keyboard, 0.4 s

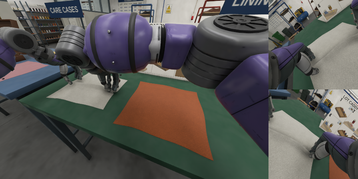R -112 244 335, 0 100 0, 38 0 93, 0, tips 15 37 125, 21 50 126, 4 52 126, -12 47 121. L -311 242 407, -1 100 -1, -39 -1 -92, 38, tips 15 -20 125, 21 -74 125, 4 -73 125, -13 -73 122. Base. Camera 270, 0 60 80, 100 0 0

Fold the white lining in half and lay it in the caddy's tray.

L> f3 x1
